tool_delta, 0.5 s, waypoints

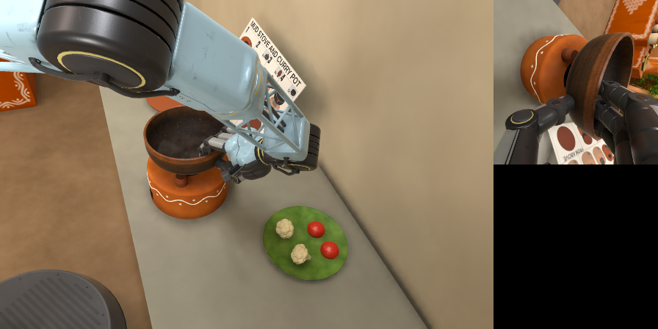R -5 710 684, -55 68 49, -51 -74 45, 8, tips 0 -13 174, 30 24 177, 0 18 177, -30 26 177. Base. Camera 923, 6 73 68, 100 -9 0

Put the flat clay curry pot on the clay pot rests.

R496488514488500501492t500522489i500489497m500488496r500488496 B500500500
